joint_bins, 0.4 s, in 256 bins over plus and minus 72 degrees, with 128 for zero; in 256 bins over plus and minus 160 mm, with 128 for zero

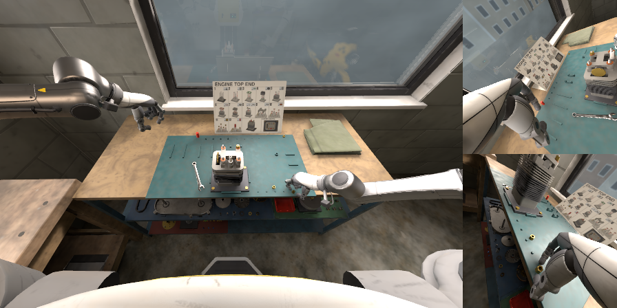R joints 57 79 -113 112 -41 -10 117, 452 -289 10, -1 6 -100, 75 66 3, 12, tips 16 31 122, 18 71 124, 7 47 80, -11 44 71. L joints 85 89 -90 129 77 -39 31, 580 286 297, 0 0 -100, -81 58 0, 13, tips 16 -30 123, 18 -72 124, 7 -47 80, -11 -44 71. Torso joints 826. Base. Head 0 50. Camera 132 -1 670, 64 0 -77, 0 -100 0

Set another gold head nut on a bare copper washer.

128 128 128 128 128 128 128 11 129 132 128 128 124 129 128 128 128 128 128 128 128 128 128 128 128 128 128 32 128 128 128 128 128 128 128 128 128 128 128 128 128 128 128 128 128 128
